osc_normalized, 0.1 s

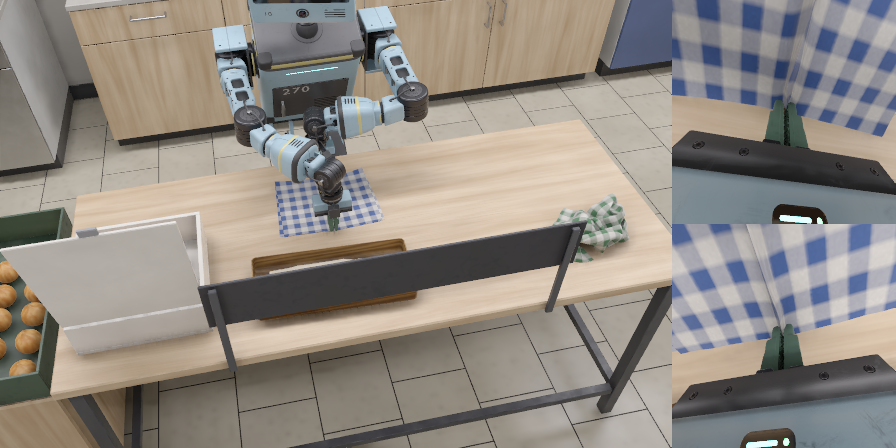R 646 -33 15, 1 1 -100, 1 100 1, 3. L 406 -35 14, 8 0 -100, -1 -100 0, 3. Base. Camera 1964 -249 1386, -69 12 -71, 20 98 -3

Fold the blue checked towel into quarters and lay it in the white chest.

[0.000, 0.000, 0.000, 0.000, 0.000, 0.000, 0.90, 0.000, 0.000, 0.000, 0.000, 0.000, 0.000, 0.90, 0.000, 0.000, 0.000]
